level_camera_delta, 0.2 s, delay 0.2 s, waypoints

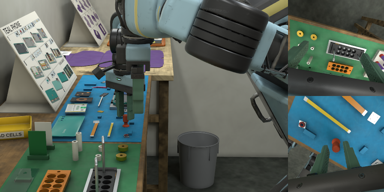R -54 440 1257, 0 100 0, -73 0 68, 30. L -13 296 943, -1 100 1, 0 1 -100, 110. Base. Camera 477, 0 29 96, 100 0 0

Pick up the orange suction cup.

R500509500500499500500 L500499500 B500500500
